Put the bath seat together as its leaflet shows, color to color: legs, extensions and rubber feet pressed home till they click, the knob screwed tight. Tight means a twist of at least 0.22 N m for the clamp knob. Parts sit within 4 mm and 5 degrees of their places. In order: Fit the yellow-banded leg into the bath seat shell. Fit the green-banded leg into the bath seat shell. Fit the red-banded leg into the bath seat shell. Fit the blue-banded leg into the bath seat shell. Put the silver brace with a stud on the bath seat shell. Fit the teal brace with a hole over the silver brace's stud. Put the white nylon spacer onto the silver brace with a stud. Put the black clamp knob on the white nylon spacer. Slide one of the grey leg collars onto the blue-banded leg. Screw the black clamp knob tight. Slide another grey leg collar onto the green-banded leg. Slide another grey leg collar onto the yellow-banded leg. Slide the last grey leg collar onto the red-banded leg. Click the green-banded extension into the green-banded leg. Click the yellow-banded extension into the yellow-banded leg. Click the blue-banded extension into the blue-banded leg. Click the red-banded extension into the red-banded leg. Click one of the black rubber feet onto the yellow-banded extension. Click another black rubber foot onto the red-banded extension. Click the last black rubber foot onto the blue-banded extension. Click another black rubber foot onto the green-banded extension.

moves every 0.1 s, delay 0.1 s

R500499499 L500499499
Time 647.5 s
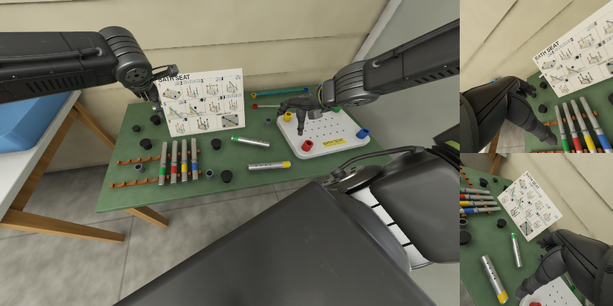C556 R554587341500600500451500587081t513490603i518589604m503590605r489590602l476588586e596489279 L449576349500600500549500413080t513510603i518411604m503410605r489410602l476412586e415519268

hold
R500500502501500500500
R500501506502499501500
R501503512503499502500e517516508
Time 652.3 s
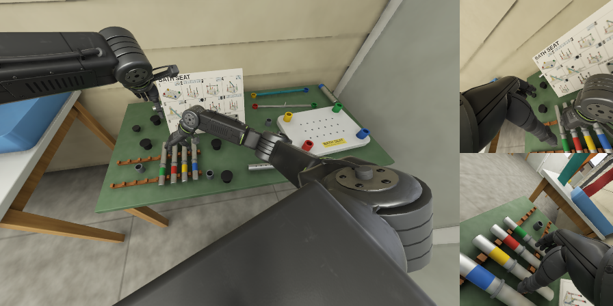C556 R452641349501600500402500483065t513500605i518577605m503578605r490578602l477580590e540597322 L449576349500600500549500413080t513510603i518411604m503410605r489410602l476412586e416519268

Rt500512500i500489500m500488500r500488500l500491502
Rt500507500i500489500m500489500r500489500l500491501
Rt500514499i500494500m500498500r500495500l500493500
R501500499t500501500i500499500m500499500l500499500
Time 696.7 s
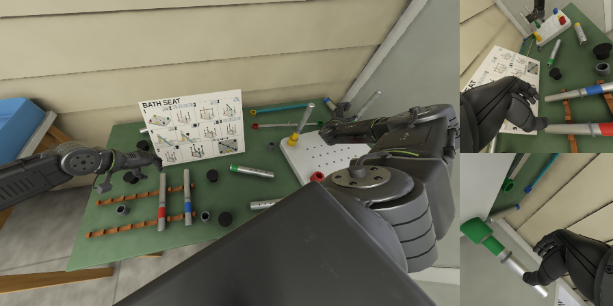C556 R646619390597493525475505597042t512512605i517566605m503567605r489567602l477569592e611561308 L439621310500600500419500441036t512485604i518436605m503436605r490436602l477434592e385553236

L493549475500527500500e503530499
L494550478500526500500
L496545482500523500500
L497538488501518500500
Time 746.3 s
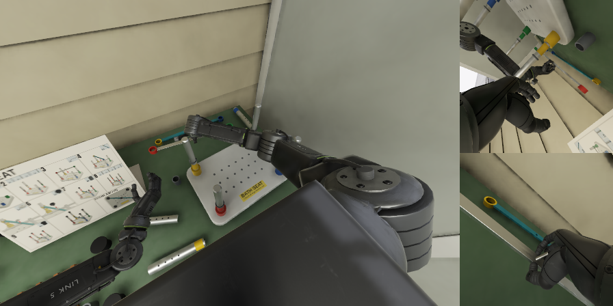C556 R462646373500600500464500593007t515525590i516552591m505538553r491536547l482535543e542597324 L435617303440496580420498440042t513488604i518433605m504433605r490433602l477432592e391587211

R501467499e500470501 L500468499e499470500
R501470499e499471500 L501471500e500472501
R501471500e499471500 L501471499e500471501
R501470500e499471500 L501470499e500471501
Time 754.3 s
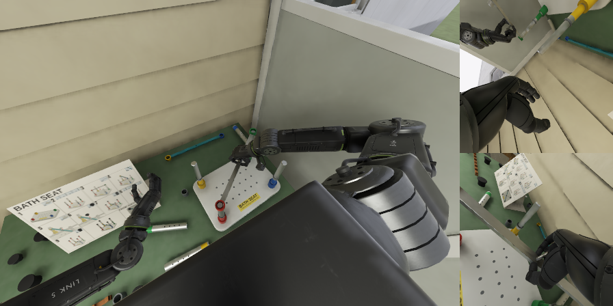C556 R516642335500600499406501535007t515525590i515551591m505538553r491536547l482535543e605573311 L434618303440496580420498440042t513488604i518433605m504433605r490433602l477432592e390586211

R500525499
R500531498
R501536498
R500539498
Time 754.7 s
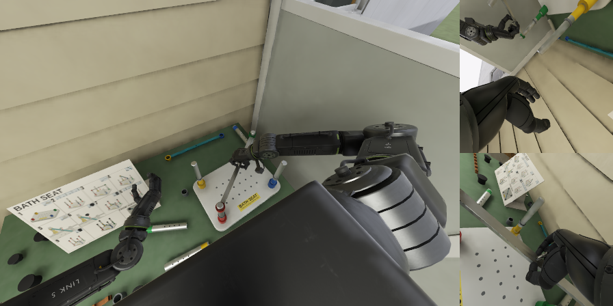C556 R516650335499600498406500535007t515525590i515551591m505538553r491536547l482535543e604578310 L434618303440496580420498440042t513488604i518433605m504433605r490433602l477432592e390586211

R500540499
R500540499
R501539499
R500533498
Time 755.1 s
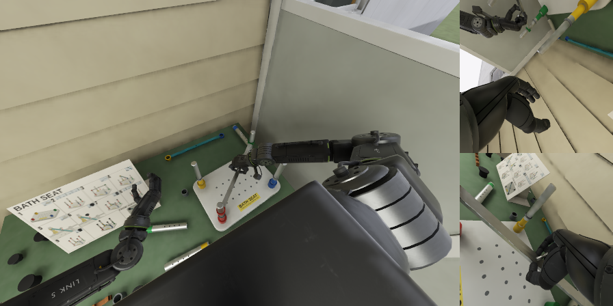C556 R516663335499600498406500535007t514525590i515551591m505538553r491536547l482535543e600585309 L434618303440496580420498440042t513488604i518433605m504433605r490433602l477432592e390586211

R500525498
R500518499
R500513499
hold
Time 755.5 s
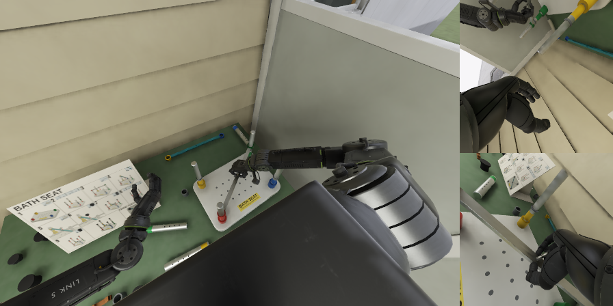C556 R516671335499600498406500535007t514525590i515551591m505538553r491536547l482535543e598589308 L434618303440496580420498440042t513488604i518433605m504433605r490433602l477432592e390586211

hold
hold
hold
R500500499t499505498i501494498
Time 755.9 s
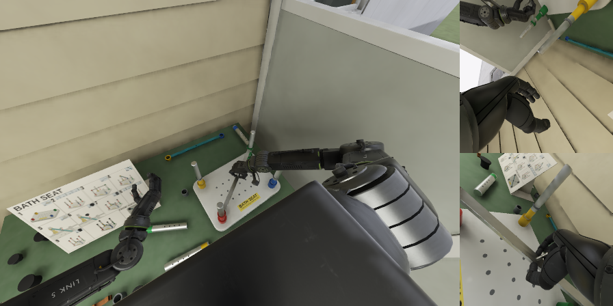C556 R516673335499600498406500535007t514525590i515551591m505538553r491536547l482535543e598589308 L434618303440496580420498440042t513488604i518433605m504433605r490433602l477432592e390586211

Rt500502499i501498499
Rt500499500i500501500
hold
Rt500498500i500502500
Rt500497500i500503500
Rt499493501i499507500m500500501r500499501l500500501
Rt499493500i499508500m500499505r501498503
Rt500496500m500500505r500499505l500499503
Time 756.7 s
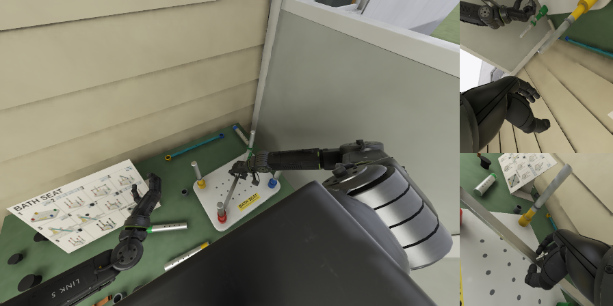C556 R516673335499600498406500535016t514519591i515557591m505537553r491535547l482535543e598589308 L434618303440496580420498440042t513488604i518433605m504433605r490433602l477432592e390586211

Rt500499499m500500505l501498505
R501498499m500500505r500500502
R501490499r500501503l500500503
R500480499l500500501
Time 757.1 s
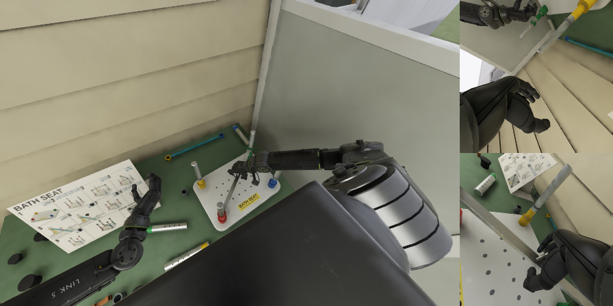C556 R516673335499600498406500535020t514517590i514562591m505537560r492534552l482533548e598589308 L434618303440496580420498440042t513488604i518433605m504433605r490433602l477432592e390586211

R500470499m500500501r500500502l500500501
R500464499m500500501l500500501
R500458499r500500501
R500455499r500500501
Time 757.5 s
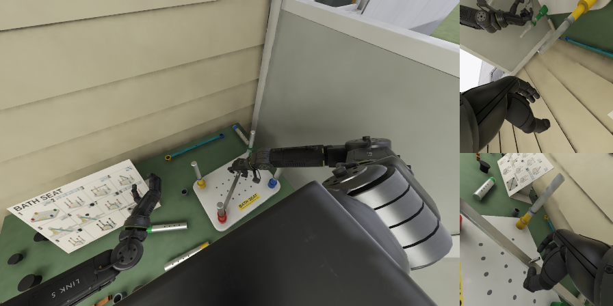C556 R516664335499600499406500535020t514517590i514562591m505537562r492534554l482533549e601584309 L434618303440496580420498440042t513488604i518433605m504433605r490433602l477432592e390586211

R500457499
R500463499r500499501
R500474499
hold
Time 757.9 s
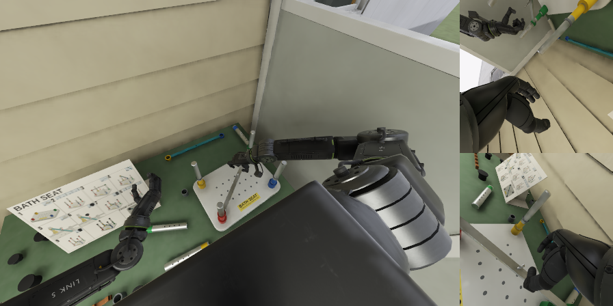C556 R516652335499600499406500535020t514517590i514562591m505537562r492534555l482533549e604577310 L434618303440496580420498440042t513488604i518433605m504433605r490433602l477432592e390586211

hold
hold
hold
hold
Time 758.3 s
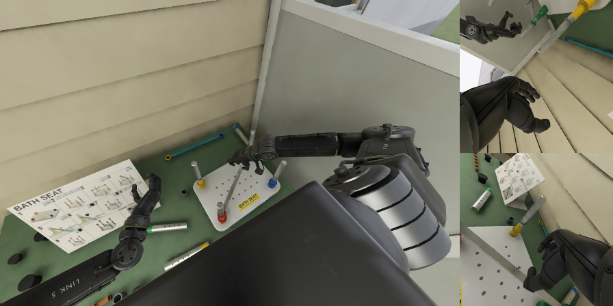C556 R516649335499600499406500535020t514517590i514562591m505537562r492534556l482533549e604576310 L434618303440496580420498440042t513488604i518433605m504433605r490433602l477432592e390586211

B503502500
B512509500
B524519500
R496500500 B535528501
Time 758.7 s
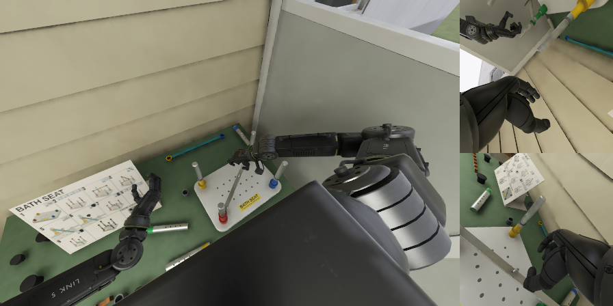C555 R514649336499600499406499535020t514517590i514562591m505537562r492534556l482533549e601577311 L433618304440496580420498439042t513488604i518433605m504433605r490433602l477432592e388586212

B543533501
B546535501
B544534500
B537529500
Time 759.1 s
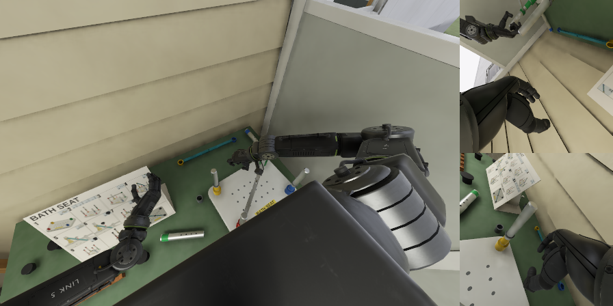C556 R516649335500600498406500535020t514517590i514562591m505537562r492534556l482533549e608576309 L435619303440497580420498440042t513488604i518433605m504433605r490433602l477432592e394586209

B527521500
B514511501
hold
hold
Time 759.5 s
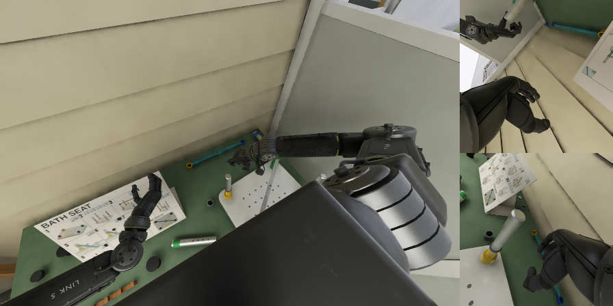C556 R517649334500600498406500535020t514517590i514562591m505537562r492534556l482533549e606576309 L435618303440496580420498440042t513488604i518433605m504433605r490433602l477432592e392586210

hold
hold
hold
hold
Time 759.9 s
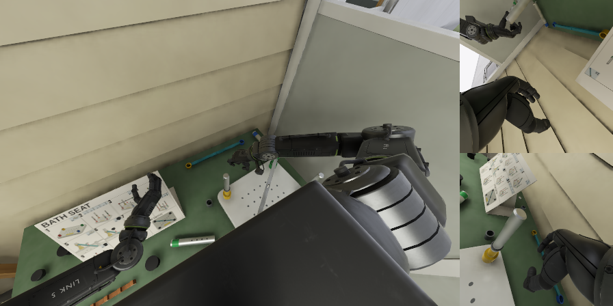C556 R516649335499600498406500535020t514517590i514562591m505537562r492534556l482533549e604577310 L434618303440496580420498440042t513488604i518433605m504433605r490433602l477432592e390586211

hold
hold
hold
hold
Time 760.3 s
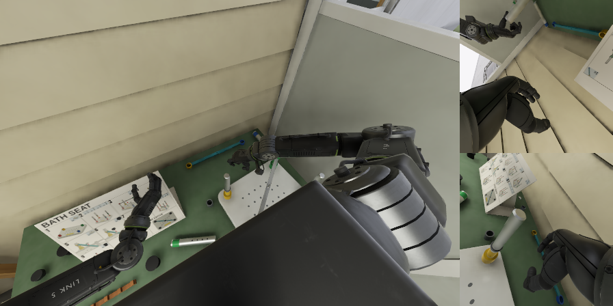C556 R516649335499600499406500535020t514517590i514562591m505537562r492534556l482533549e604576310 L434618303440496580420498440042t513488604i518433605m504433605r490433602l477432592e390586211

hold
hold
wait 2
R500502499 L500502499
R500508499e500509500 L500508499e500508500
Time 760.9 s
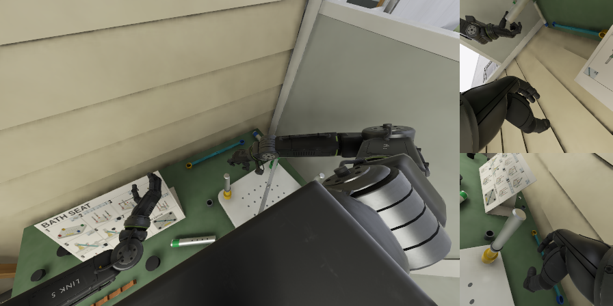C556 R516649335499600498406500535020t514517590i514562591m505537562r492534556l482533549e604576310 L434618303440496580420498439042t513488604i518433605m504433605r490433602l477432592e390586211

R500516499e500517500 L500516499e500517500
R500525499e500525500 L500525499e500525500
R500532499e499531500 L500532499e501530501
R500534499e499532500 L500534499e501532501
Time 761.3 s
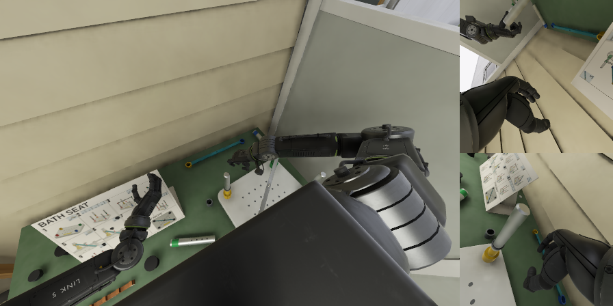C556 R516650335499600498406500535020t514517590i514562591m505537562r492534556l482533549e604578310 L434619303440496580420498440042t513488604i518433605m504433605r490433602l477432592e391587211

R500532499e499532500 L500533499e501532501
R500531499e499531500 L500531499e500531500
R500529499e500530500 L500529499e500530500
R500529499e500530500 L500529499e500530500
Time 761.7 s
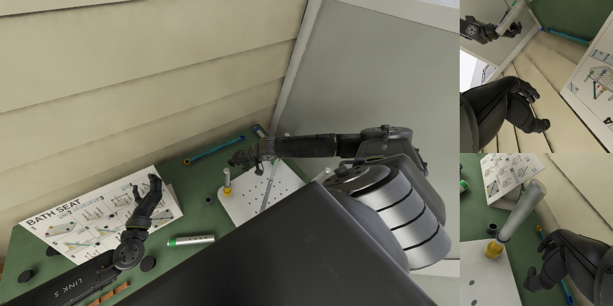C556 R516651335499600498406500535020t514517590i514562591m505537562r492534556l482533549e604577310 L434620303440496580420498440042t513488604i518433605m504433605r490433602l477432592e391587211

R500529499e500530500 L500529499e500530500
R500529499e500530500 L500529499e500529500
R500528499e500529500 L500528499e500528500
R500523499e501526500 L500524499e499526500
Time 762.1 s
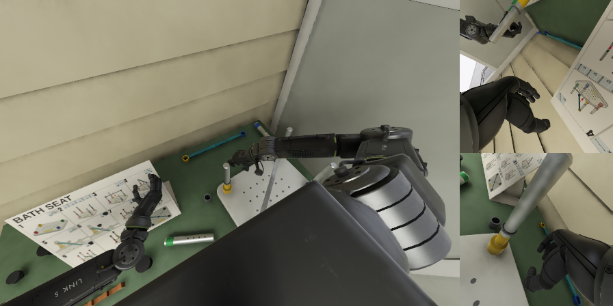C556 R516651335499600498406500535020t514517590i514562591m505537562r492534556l482533549e604579310 L434620303440496580420498440042t513488604i518433605m504433605r490433602l477432592e391588211

R500516499e501520501 L501516499e498521500
hold
L500503499
hold
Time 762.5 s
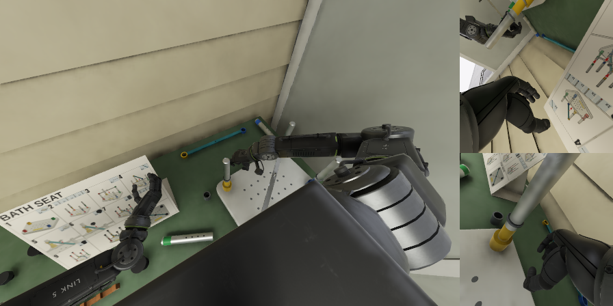C556 R516649335499600498406500535020t514517590i514562591m505537562r492534556l482533549e604576310 L434618303440496580420498440042t513488604i518433605m504433605r490433602l477432592e390586211

hold
hold
Rt500500502i500501502
Rt500496507i500507508m499501510
Rt501486513i502517513m499510528
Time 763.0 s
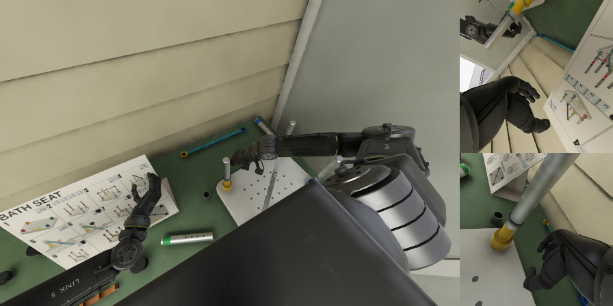C556 R516649335499600498406500535022t514516593i514564595m505537565r492534556l482533549e604576310 L434618303440496580420498440042t513488604i518433605m504433605r490433602l477432592e390586211

Rt499477512i503520511m499533540
Rt499478506i506519504m501550531
Rm501539515
Rt499494499m501525502
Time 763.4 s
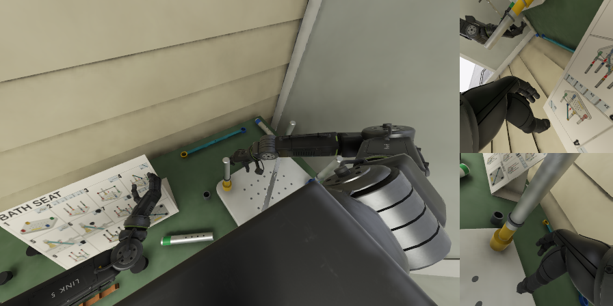C556 R516649335499600498406500535080t513492604i519588604m505580606r492534556l482533549e604576310 L434618303440496580420498440042t513488604i518433605m504433605r490433602l477432592e390586211

hold
hold
R499487505501501500500t500506501i500492501m500493500l501499501
R497474512501503500500t500511501i500486501m500488500
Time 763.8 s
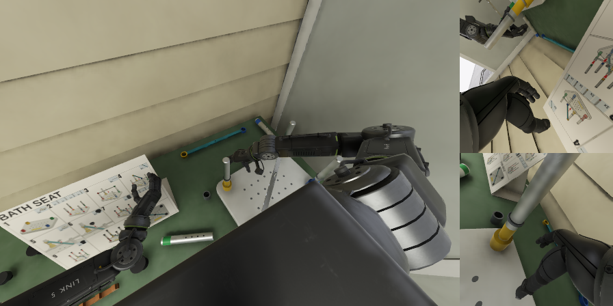C556 R516649335499600499406500535081t513491604i520587605m505588605r492534556l482533550e604576310 L434618303440496580420498440042t513488604i518433605m504433605r490433602l477432592e390586211

R493460524502506500500t500515501i500486501m500489500
R488453536503509501500t500512500i500489500m500489500
R484454548504513501500t500511500i500489500m500488500
R480459557504516501500i500490500m500488500
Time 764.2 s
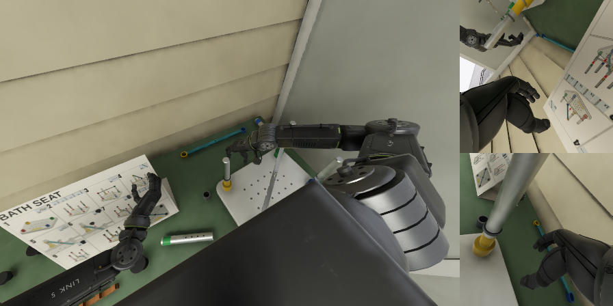C556 R513636345499600501410499543052t513507605i520570606m505572606r492534556l482532550e603574313 L434618303440496580420498439042t513488604i518433605m504433605r490433602l477432592e390586211

R477469563504518501500t500506500i500495500m500495500
R475478567503520501500t500504500i500497500m500495500
R471490568503521501500t500504500
R468500567502523501500t500501500i500498500m500498500
